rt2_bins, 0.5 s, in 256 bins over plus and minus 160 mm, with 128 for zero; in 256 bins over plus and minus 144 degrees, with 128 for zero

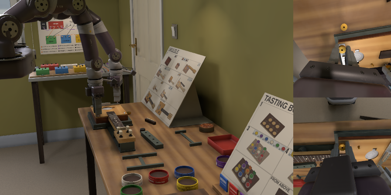R 410 -13 81, 2 1 -100, -16 99 1, 22. L 536 162 87, 0 0 -100, -34 -94 0, 22. Base. Camera 210 -1676 549, 25 94 -24, 97 -26 -3

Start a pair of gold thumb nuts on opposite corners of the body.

0 128 128 122 128 128 128 255 128 128 122 128 128 128 255 128 128 128
